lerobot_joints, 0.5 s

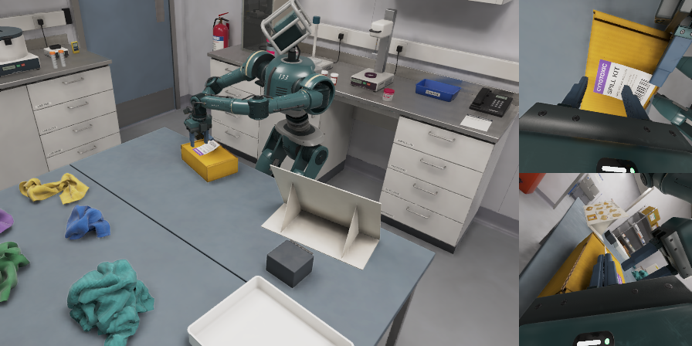R joints 40 53 -71 90 -14 57 -1, 411 -107 106, -1 100 0, 43 0 90, 0. L joints 90 -2 -98 66 91 -82 -20, 497 -72 127, 3 -1 -100, -100 -3 -3, 61. Torso joints 401. Base. Camera 1294 1462 1028, -51 -68 -53, -81 58 4
{"right_j1.pos": 39.6, "right_j2.pos": 53.4, "right_j3.pos": -70.5, "right_j4.pos": 89.8, "right_j5.pos": -13.9, "right_j6.pos": 56.5, "right_j7.pos": -1.4, "right_grip.pos": 0, "left_j1.pos": 89.6, "left_j2.pos": -2.0, "left_j3.pos": -97.7, "left_j4.pos": 66.1, "left_j5.pos": 91.2, "left_j6.pos": -81.7, "left_j7.pos": -20.3, "left_grip.pos": 56, "t1.pos": 401.0, "forward.pos": 0.0, "left.pos": 0.0, "turn_left.pos": 0.0}

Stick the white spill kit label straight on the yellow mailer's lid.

{"right_j1.pos": 39.6, "right_j2.pos": 53.4, "right_j3.pos": -70.6, "right_j4.pos": 89.7, "right_j5.pos": -14.0, "right_j6.pos": 56.5, "right_j7.pos": -1.4, "right_grip.pos": 4, "left_j1.pos": 89.6, "left_j2.pos": -1.8, "left_j3.pos": -97.7, "left_j4.pos": 66.2, "left_j5.pos": 91.1, "left_j6.pos": -81.6, "left_j7.pos": -20.3, "left_grip.pos": 49, "t1.pos": 401.0, "forward.pos": 0.0, "left.pos": 0.1, "turn_left.pos": 0.0}
